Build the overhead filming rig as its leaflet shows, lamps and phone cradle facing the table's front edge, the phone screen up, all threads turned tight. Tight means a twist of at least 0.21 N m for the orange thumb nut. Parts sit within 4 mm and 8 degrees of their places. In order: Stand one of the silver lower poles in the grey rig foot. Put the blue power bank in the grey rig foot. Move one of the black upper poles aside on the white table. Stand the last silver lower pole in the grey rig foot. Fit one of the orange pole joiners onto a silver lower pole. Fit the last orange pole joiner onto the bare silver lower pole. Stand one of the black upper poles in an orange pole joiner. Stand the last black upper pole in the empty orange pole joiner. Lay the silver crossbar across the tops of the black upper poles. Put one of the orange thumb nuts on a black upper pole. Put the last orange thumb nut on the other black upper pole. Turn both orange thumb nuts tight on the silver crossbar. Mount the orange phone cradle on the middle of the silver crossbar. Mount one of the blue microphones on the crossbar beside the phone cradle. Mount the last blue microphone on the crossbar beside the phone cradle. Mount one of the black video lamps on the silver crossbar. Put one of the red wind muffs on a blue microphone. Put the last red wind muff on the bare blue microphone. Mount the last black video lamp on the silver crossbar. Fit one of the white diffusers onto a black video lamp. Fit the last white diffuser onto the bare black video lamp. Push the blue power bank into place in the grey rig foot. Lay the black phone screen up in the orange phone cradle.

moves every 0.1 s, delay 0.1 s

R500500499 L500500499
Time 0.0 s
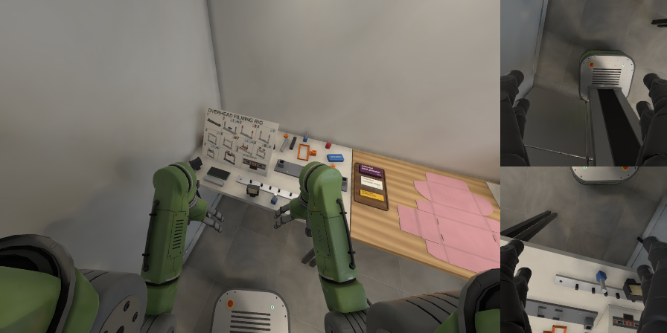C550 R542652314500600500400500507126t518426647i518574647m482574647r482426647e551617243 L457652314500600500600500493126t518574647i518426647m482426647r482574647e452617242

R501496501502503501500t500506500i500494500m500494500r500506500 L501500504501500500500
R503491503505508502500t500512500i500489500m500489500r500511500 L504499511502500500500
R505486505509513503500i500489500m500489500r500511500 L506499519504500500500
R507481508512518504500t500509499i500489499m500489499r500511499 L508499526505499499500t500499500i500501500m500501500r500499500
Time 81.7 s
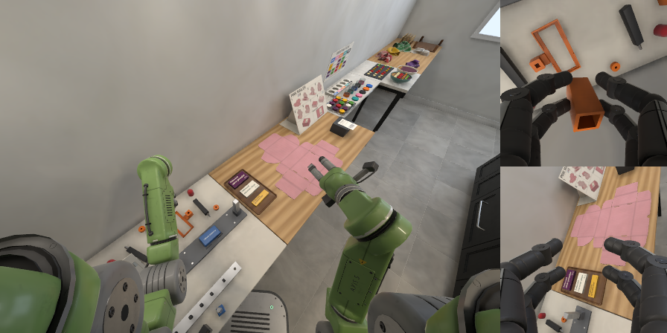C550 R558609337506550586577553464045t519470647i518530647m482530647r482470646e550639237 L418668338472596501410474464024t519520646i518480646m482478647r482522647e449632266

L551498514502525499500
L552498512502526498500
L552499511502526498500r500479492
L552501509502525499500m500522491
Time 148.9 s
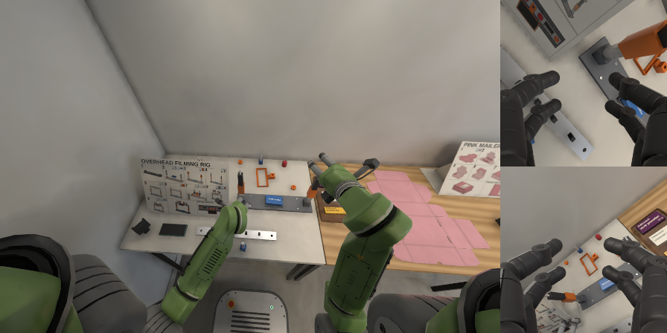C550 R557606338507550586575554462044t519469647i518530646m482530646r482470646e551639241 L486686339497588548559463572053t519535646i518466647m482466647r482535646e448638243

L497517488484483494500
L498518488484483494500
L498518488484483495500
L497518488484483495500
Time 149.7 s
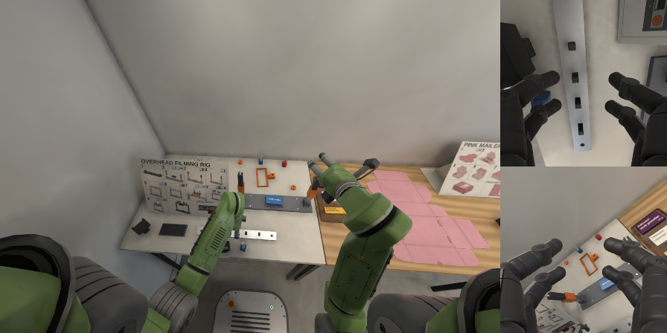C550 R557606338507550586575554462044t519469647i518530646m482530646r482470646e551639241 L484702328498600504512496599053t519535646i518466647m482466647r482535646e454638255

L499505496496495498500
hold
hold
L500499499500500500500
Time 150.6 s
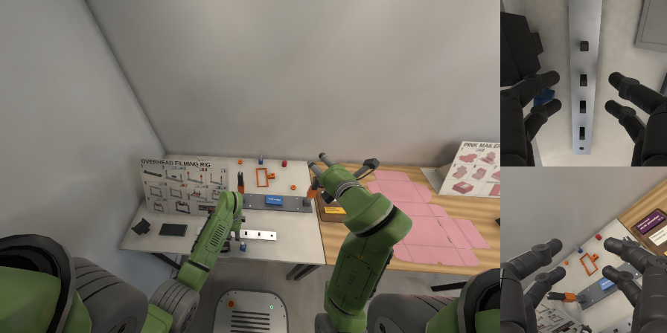C550 R557606338507550586575554462044t519469647i518530646m482530646r482470646e551639241 L484706327500600500508500600053t519535646i518466647m482466647r482535646e455639256

L499516499
L500515499
L500514499
L500515498
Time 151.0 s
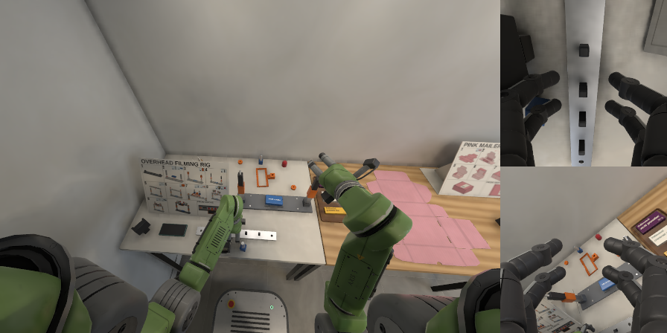C550 R557606338507550586575554462044t519469647i518530646m482530646r482470646e551639241 L484713327500600500508500600053t519535646i518466647m482466647r482535646e455641256

L500514499
L500508500
L500503499
hold
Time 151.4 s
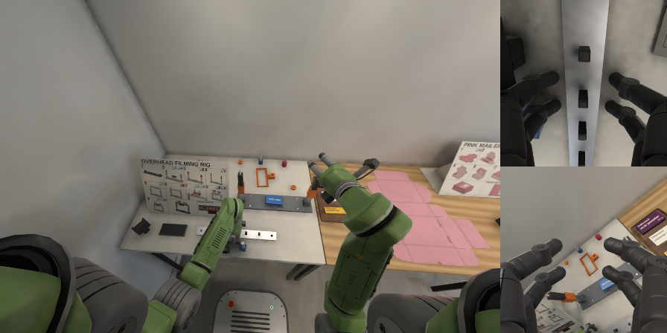C550 R557606338507550586575555462044t519469647i518530646m482530646r482470646e551639241 L484716328500600500508500600053t519535646i518465646m482465647r482535646e455641257

Lt500497500i500503500m500503500r500497500
Lt500492500i500508500m500508500r500492500
Lt500488500i500512500m500512500r500488500
Lt500495500i500505500m500505500r500496500
Lt500493499i500511498m500511498r500490498
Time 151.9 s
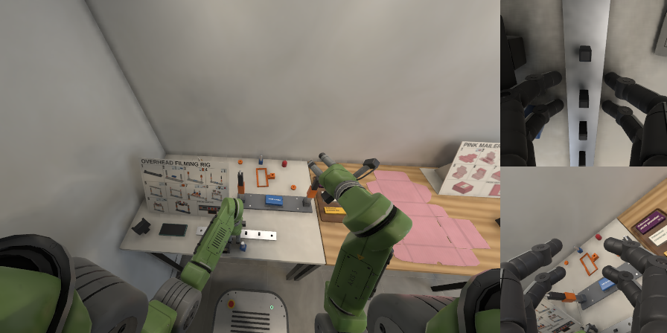C550 R557606338507550586575555462044t519469647i518530646m482530646r482470646e551639241 L484716327500600500508500600042t519528647i518470646m482470647r482529646e455641257

Lt500485494i500523492m500523492r500478492
Lt500476490i500535485m500535485r500466485
L499501499t500476490i500534485m500535485r500466485
L499499499m500534485
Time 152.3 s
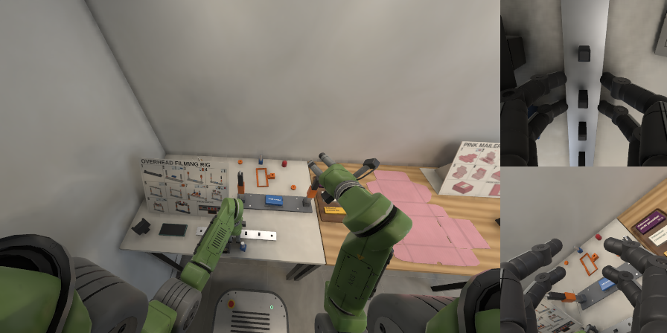C550 R557606338507550586575555462044t519469647i518530646m482530646r482470646e551639241 L484716327500600500508500600034t519524646i518474645m482475646r482524645e455641257

L499493499
L499486500
L500482500
L500482499
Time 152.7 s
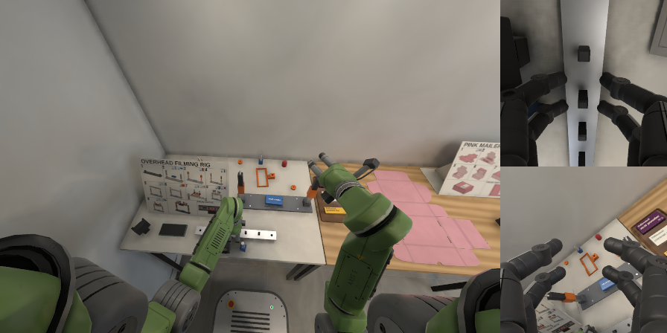C550 R557606338507550586575554462044t519469647i518530646m482530646r482470646e551639241 L484713327500600500508500600034t519524646i518474645m482475646r482524645e455641256

L500488498500500501500
hold
hold
hold
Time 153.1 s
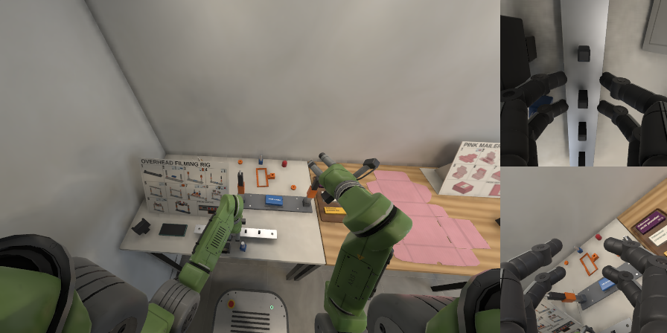C550 R557606338507550586575555462044t519469647i518530646m482530646r482470646e551639241 L484709327499600500507500600034t519524646i518474645m482475646r482524645e455640256

L500499500
L500497500
L504488503
L508478506
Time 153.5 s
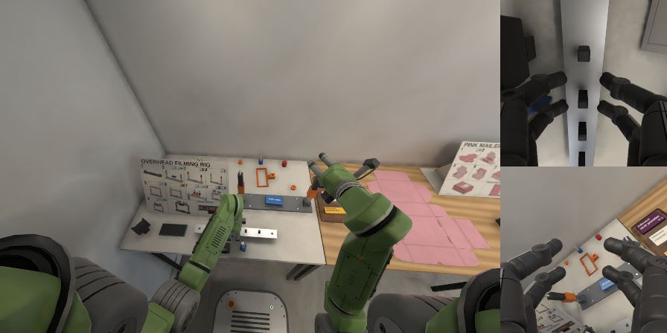C550 R557606338507550586575554462044t519469647i518530646m482530646r482470646e551639241 L485707328499600500507500600034t519524646i518474645m482475646r482524645e455639257

L513466510
L516458512
L517454514
L517454514
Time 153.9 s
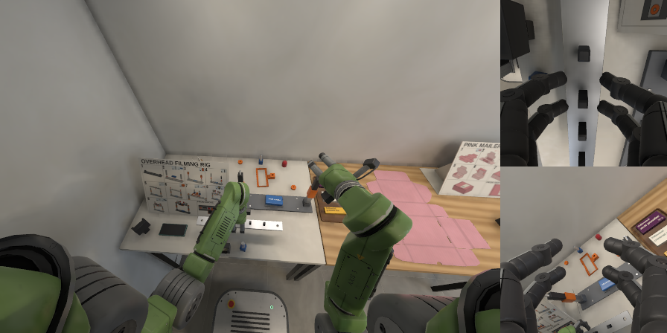C550 R557606338507550586575554462044t519469647i518530646m482530646r482470646e551639241 L491691333499600501507500600034t519524646i518474645m482475646r482524645e459635263

L517453514
L517453514
L517454513
L517454513
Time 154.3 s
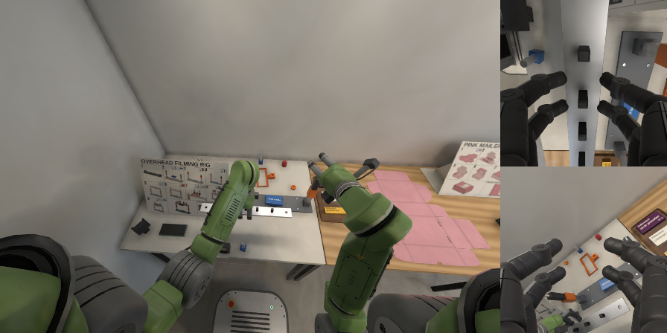C550 R557606338507550586575554462044t519469647i518530646m482530646r482470646e551639241 L498673339499600500507500600033t519524646i518474645m482475646r482524645e463629270

L518456515499500499500
L519460516
Re500501500 L521465518e516467523
L524470520
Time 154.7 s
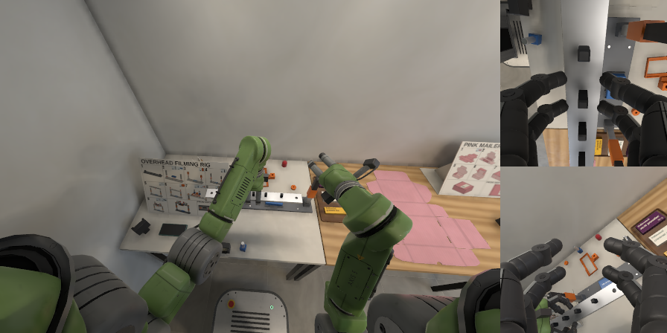C550 R557607337507550586575554462044t519469647i518530646m482530646r482470646e551639241 L507655347500600499507501600033t519524646i518474645m482475646r482524645e471614283

L527475522
L529481524
L532486527
L533491528
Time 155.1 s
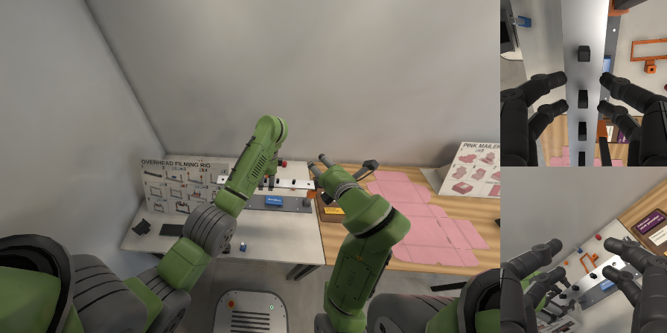C550 R557607337507550586575554462044t519469647i518530646m482530646r482470646e551640241 L520647357500600499507501600033t519524646i518474645m482475646r482524645e481605295

L531495525
L526498521
L517499515
L509499508
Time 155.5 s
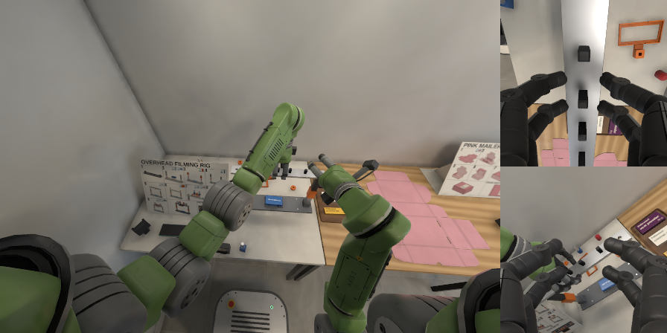C550 R557607337507550586575555462044t519469647i518530646m482530646r482470646e550640240 L531646367499600499507502600033t519524646i518474645m482475646r482524645e489599305

L503499502
L500499500
hold
hold
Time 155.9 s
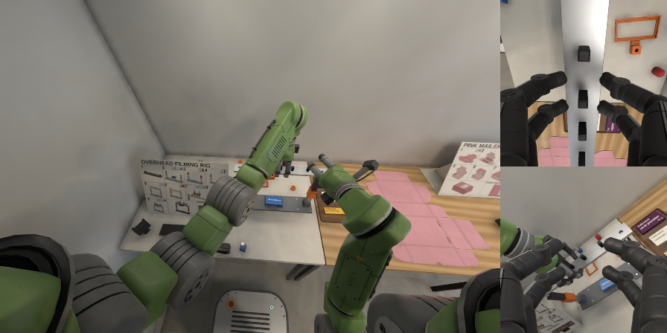C550 R557607337507550586575555462044t519469647i518530646m482530646r482470646e550640241 L533646368500600499507501600033t519524646i518474645m482475646r482524645e490599306

hold
hold
L498499498
L497499498
hold
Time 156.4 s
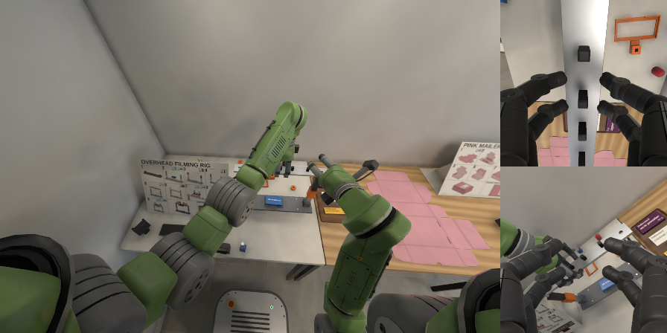C550 R557607337507550586575555462044t519469647i518530646m482530646r482470646e550640240 L532646368500600499507501600033t519524646i518474645m482475646r482524645e489599305

L499499499
hold
hold
Re500505508 L499503498
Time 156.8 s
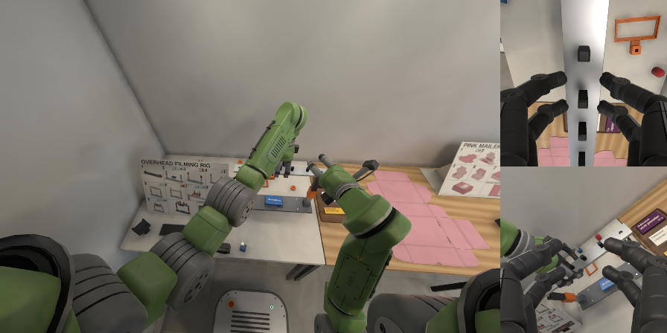C550 R557607337507550586575555462044t519469647i518530646m482530646r482470646e550640240 L532646368500600499507501600033t519524646i518474645m482475646r482524645e490599306

L500508498501500500500
L500508498
L499505499
L498505499
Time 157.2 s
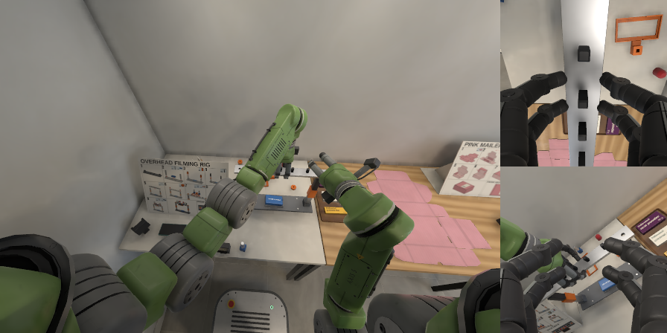C550 R557606337507550586575555462044t519469647i518530646m482530646r482470646e550640242 L533648368500600500507500600033t519524646i518474645m482475646r482524645e490601305

L498505499
hold
hold
hold
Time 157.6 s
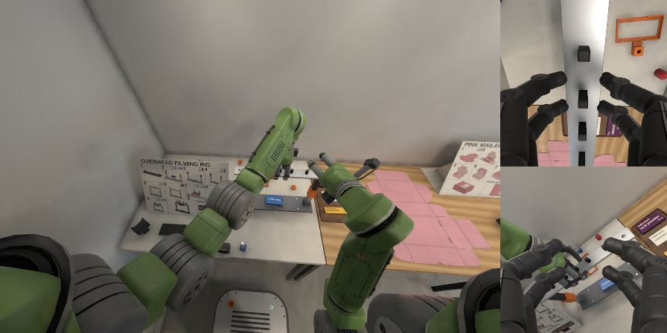C550 R557606337507550586575555462044t519469647i518530646m482530646r482470646e550640242 L533650368500600500507500600033t519524646i518474645m482475646r482524645e489602305

hold
hold
L499498498
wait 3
L499505500
L499510500
L499510500
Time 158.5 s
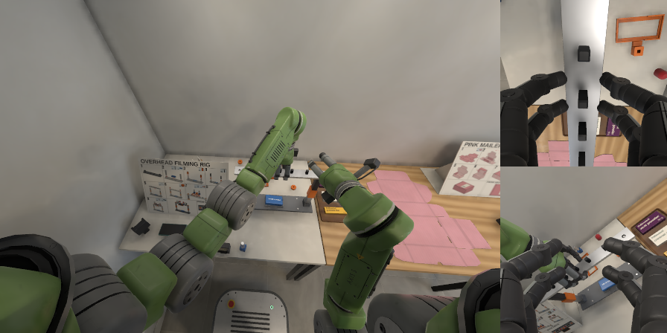C550 R557606337507550586575555462044t519469647i518530646m482530646r482470646e550640242 L533651368500600500507500600033t519524646i518474645m482475646r482524645e490602305

L499508500t500483493i500526490m500526490r500474490
Lt500494498i500509498m500509498r500491498
L499500498t500501500i500499500m500499500r500501500
Lt500501500m500499500r500501500
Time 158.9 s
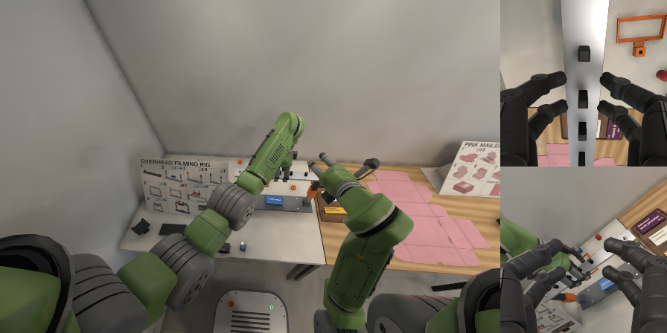C550 R557606337507550586575555462044t519469647i518530646m482530646r482470646e550640242 L533654368500600500507500600035t519525646i518474646m482474646r482525646e489604305

Lt500501500i500498500m500498500r500501500
Lt500502500i500498500m500498500r500502500
Lt500506500i500495500m500495500r500506500
Lt500507500i500494500m500495500r500507500
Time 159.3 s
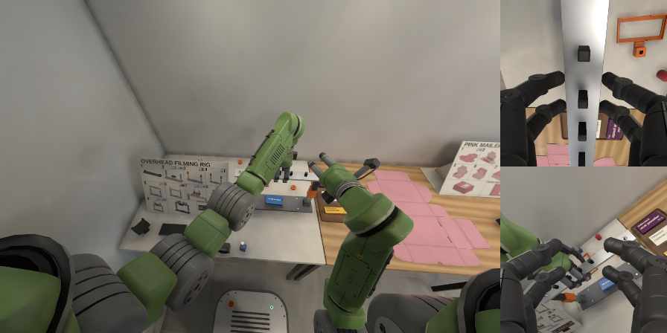C550 R557606337507550586575555462044t519469647i518530646m482530646r482470646e550640242 L533655368500600500507500600040t519527646i518471646m482471646r482527646e490604305

Lt500505501i500496501r500505501
Lm500498501
L499498499
L499492499
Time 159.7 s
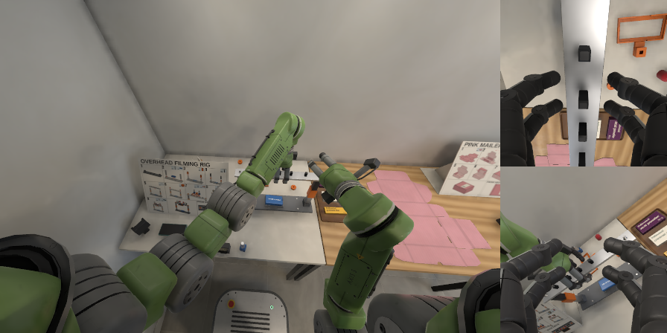C550 R557606337507550586575555462044t519469647i518530646m482530646r482470646e550640242 L533655368500600500507500600051t519533647i518466647m482467646r482533647e490604305

L498484499
L499475499
L499469499500501500500t500497500i500503500m500503500r500497500
L499469499500502500500t500497499i500505499m500505499r500495499
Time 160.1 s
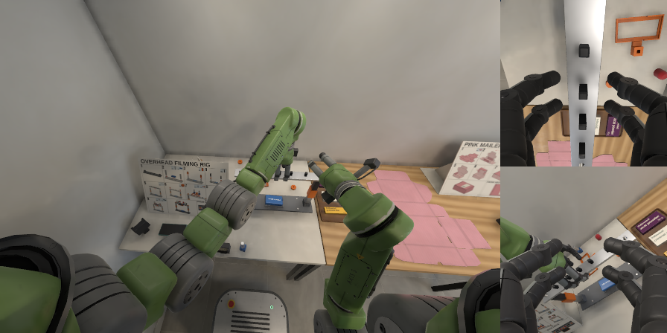C550 R557606337507550586575555462044t519469647i518530646m482530646r482470646e550640242 L533647368500600500507500600051t519533647i518467647m482467647r482533647e490599305

L499472499500502500500t500488497i500517496m500517496r500483496
L498479499499502500500t500499500i500501500m500502500r500498500
L498486499499502500500t500491498i500512497m500512497r500488497
L499493499500501500500t500504502i500494502m500494502r500506502
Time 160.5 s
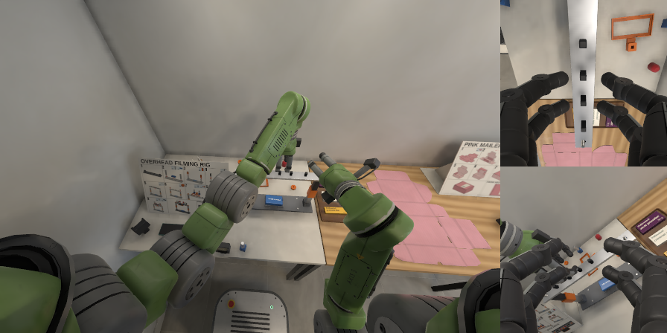C550 R557606337507550586575555462044t519469647i518530646m482530646r482470646e550640242 L533637368500600500511500599035t519526645i518476645m482476645r482524645e490593307

hold
hold
hold
hold
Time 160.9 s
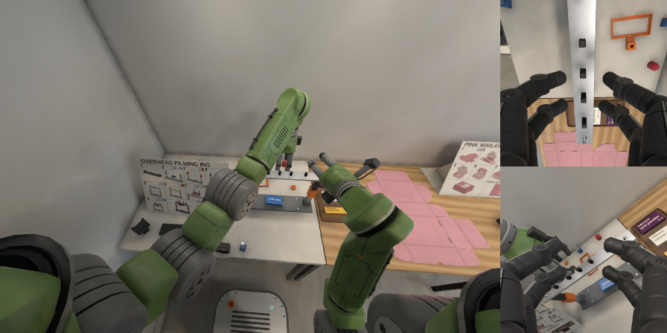C550 R557606337507550586575555462044t519469647i518530646m482530646r482470646e550640242 L533636368500600500511500599041t519529647i518472646m482472647r482528647e490592306

B504503496
B513508490
L498500500 B522514483
B530519477
